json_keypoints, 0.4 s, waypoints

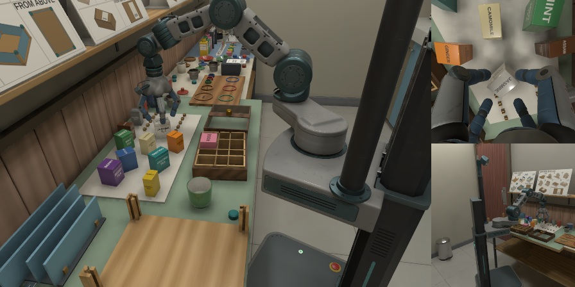R 642 35 100, 0 -1 -100, 78 -63 1, 70, tips 0 -45 157, 45 0 157, 0 45 158, -45 0 157. Base. Camera -86 760 600, 47 -70 -54, -84 -54 -2
{"arm": {"points": [641.8, 35.6, 220.1, 606.8, 63.2, 99.8, 677.0, 6.4, 100.3], "thumb": [0.0, -44.8, 157.5], "index": [44.6, 0.0, 157.1], "middle": [0.0, 44.5, 157.6], "ring": [-44.9, 0.0, 157.3]}, "base": [0.0, 0.0, 0.000]}

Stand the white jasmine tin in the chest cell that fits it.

{"arm": {"points": [641.3, 35.3, 195.6, 611.1, 59.6, 75.7, 671.4, 11.6, 75.5], "thumb": [0.0, -35.8, 157.5], "index": [36.6, 0.0, 157.1], "middle": [0.0, 35.5, 157.6], "ring": [-36.4, 0.0, 157.3]}}
